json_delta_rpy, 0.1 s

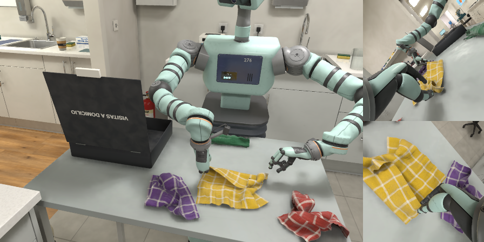R 525 -75 52, -69 7 -72, 72 0 -69, 0, tips 8 36 105, 14 42 105, 5 39 53. L 486 152 57, 8 -49 -87, -26 83 -49, 11, tips 13 -23 104, 13 -56 105, 5 -36 62. Base. Camera 1310 -8 598, -89 -18 -43, -20 98 1

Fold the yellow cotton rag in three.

{"right": {"position": {"x": -2.6, "y": 2.2, "z": 11.1}, "rotation": {"roll": -0.2, "pitch": -2.4, "yaw": 0.0}}, "left": {"position": {"x": -0.3, "y": 0.9, "z": 3.1}, "rotation": {"roll": 1.4, "pitch": 1.8, "yaw": 2.5}, "grip": 0.14}}
